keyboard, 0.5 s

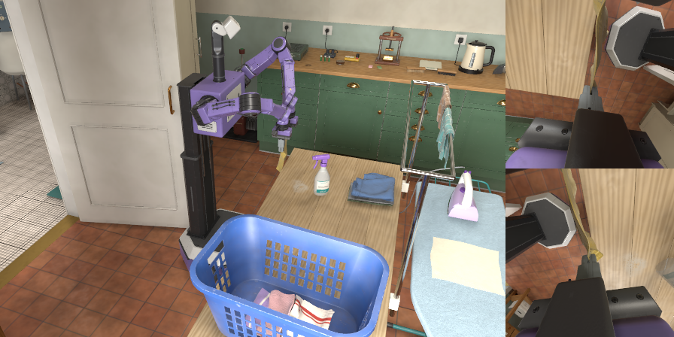R 147 1102 1967, -1 100 0, 94 1 -34, 2. L 192 1100 2107, 0 100 0, -94 0 34, 2. Base. Camera 2032, 0 53 85, 100 1 0

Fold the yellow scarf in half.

R> d47 f30 s17 i1 j3 x1 L> d48 f30 s17 i1 j3 x2
